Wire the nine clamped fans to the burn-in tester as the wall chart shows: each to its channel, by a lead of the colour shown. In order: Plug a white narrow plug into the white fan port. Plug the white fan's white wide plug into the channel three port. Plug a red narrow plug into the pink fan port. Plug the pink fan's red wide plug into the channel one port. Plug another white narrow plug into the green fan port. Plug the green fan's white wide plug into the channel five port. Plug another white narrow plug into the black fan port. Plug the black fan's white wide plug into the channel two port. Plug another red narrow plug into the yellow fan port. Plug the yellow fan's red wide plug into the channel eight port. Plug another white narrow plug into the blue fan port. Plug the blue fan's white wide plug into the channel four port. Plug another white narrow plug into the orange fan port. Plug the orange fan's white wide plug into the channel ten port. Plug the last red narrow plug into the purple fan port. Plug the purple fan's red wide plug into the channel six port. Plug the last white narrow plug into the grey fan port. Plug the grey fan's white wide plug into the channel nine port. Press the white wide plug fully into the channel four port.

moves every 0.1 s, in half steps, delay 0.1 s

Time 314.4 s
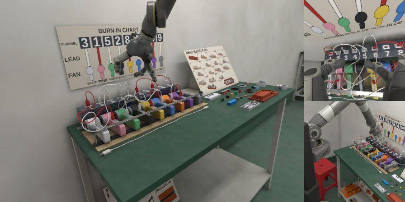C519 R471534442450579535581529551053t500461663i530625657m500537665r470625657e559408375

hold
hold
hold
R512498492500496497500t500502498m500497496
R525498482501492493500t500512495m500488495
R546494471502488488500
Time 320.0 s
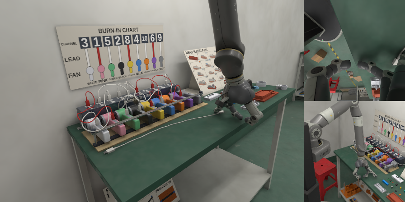C519 R587583403532594511466501594016t500479658i530626656m500518660r470623658e544424373

R509484486i500501499
R496472507i500503497
R485464524501498498500
R472474542504496501500i500503497
R463490553506496502500
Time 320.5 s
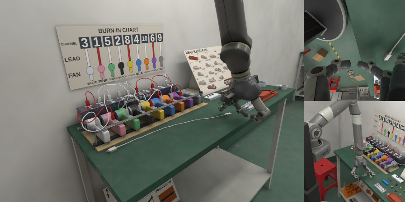C519 R589577402532594511465501594016t500479658i530623659m500518660r470623658e545418371

R462498560509494502500
R463502563510492503500
R462502560510492503500
R465502554509494505500
R474502541507496504500
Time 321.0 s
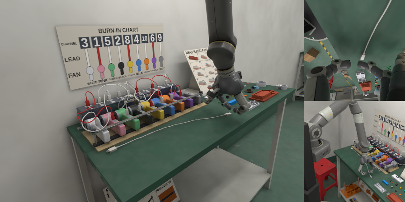C519 R579576418529594520460492591016t500479658i530622659m500518660r470623658e544420370

R484500525504496501500
hold
R499500502502500501500
R500500500
hold
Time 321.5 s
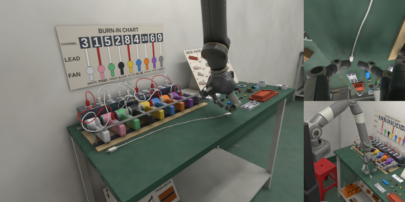C519 R574576425527593524458489590016t500479658i530622659m500518660r470623658e543421371

hold
R500504500
R501512498500502500500
R503520497500504500500
R503526497500504500500
R501526498500504500500
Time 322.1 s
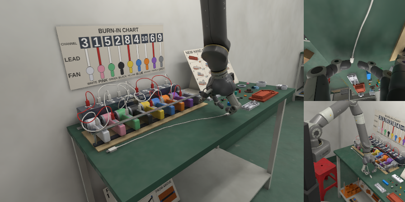C519 R575579424527593524460489591016t500479658i530622659m500518660r470623658e542423371

R500522500
R501518498
R501512498
R500508500
Rt500500501
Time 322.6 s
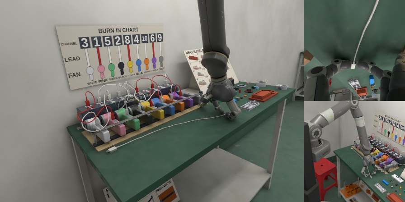C519 R575584424527593523461489591015t500480657i530622659m500518660r470623658e541428373

R499506502t500502502i500502498m500496500
Rt500503502m500495500
hold
Rt500503501i500503497m500495500
Rm500495500
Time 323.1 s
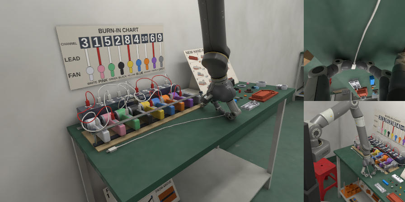C519 R575584424527593523461489591008t500482656i530621660m500514660r470623658e541428373

Rt500502501m500495500
Rt500498501m500499499r500501499
Rt500501500i500501499m500496497r500499501
Ri500496503m500495496r500494505
R499504502i500493505r500491507
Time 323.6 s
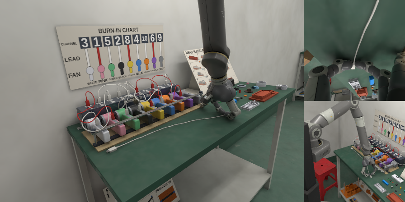C519 R575584424527593523461489591005t500483656i530620661m500512660r470623659e541428373

R499500502t500502500i500493505m500494497r500491507
R499494502i500495503r500492506
R501488498t500503499i500497502r500492505
R501480498t500504498i500498501m500495498r500492505
R500476500m500496498r500493504
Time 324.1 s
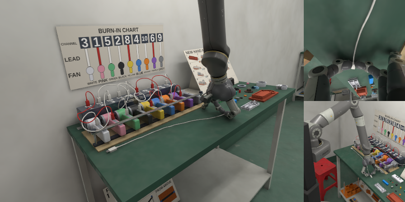C519 R575583424527593524461488591005t500482658i530607671m500511659r470611668e541427372

R500480500t500503499i500505496m500498499r500495503
R500486500t500502499i500510494m500498499r500499500
Ri500511492r500502498
R500498500i500511493r500504497
Rr500505497
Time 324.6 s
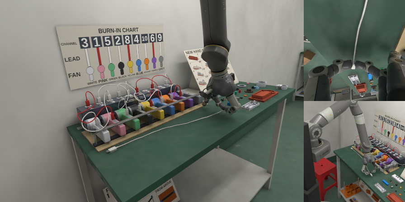C519 R575578424527593523461488591005t500483657i530608670m500511660r470604671e543423371

hold
R503498500t500503499m500496499
R507490498500502500500t500504498i500496503m500494498r500497502
R512480495502506501500i500493505m500494497r500492505
R523462488505510504500t500505498i500492505m500493497r500492505
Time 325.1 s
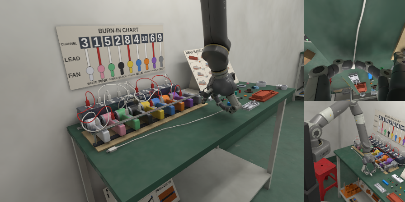C519 R576577424527593523462489592005t500483657i530614666m500511661r470609669e543422371

R535446483506512505500i500494504r500492504
R545438481506514505500i500495503
R549438479506518505500t500505497i500494503m500492495r500495502
R556442474506522508500t500506497i500496502m500490495r500496502
R564446471508524509500t500507496i500496502m500489493
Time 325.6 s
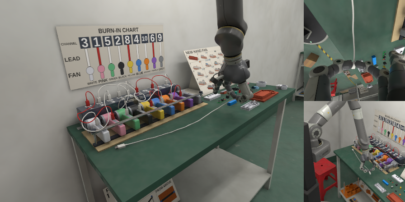C519 R586563419526593525474482595004t500484658i530604672m500512661r470598675e550408366

R572450467508528509500i500496502m500488493
R574452465508530509500t500505497i500496502m500492495r500498501
R570454470509530511500t500506497m500490495r500499500
R556458480510528513500t500504497i500497501m500493496
R519466506511522517500
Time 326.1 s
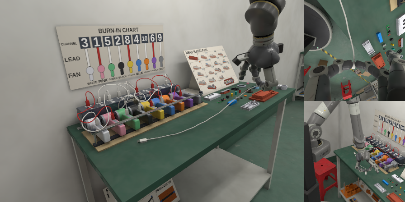C519 R604549411523594527502472596004t500484658i530598675m500512661r470594676e566392363

R479476532516514521500i500497501
R448484553518508525500
R429488566518504528500e545492512
R422490570519502530500t500505497m500491495
R418490569519502530500t500506496m500490494
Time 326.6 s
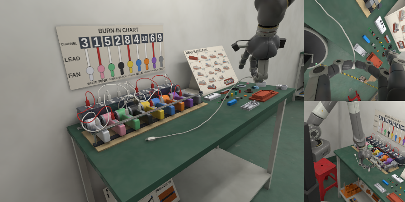C519 R597542420507592538522461590004t500484658i530595676m500512661r470594676e581386362

R419490571521502531500t500507496m500488493
R421490569521502531500t500508495m500487492
R421492569520502532500t500509495m500486491
R422496568520502532500m500485491
R429498566518504531500
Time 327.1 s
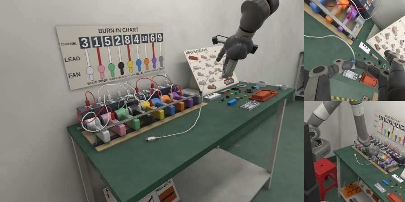C519 R575539440484582555536453581004t500484658i530595676m500512661r470594676e588389370

R437502559517504533500
R444508554514504536500
R451514548512506536500
R458520543510506535500
R465524538507506535500
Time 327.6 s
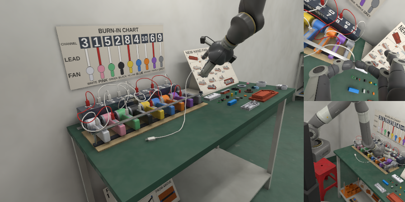C519 R558540456465566566555457572004t500484658i530595676m500512661r470594676e594400383

R472528534505508538500
R477532530502508538500
R481534529503508537500e545580546
R480534527503508537500e543584542
R479534524502506535500e543586536
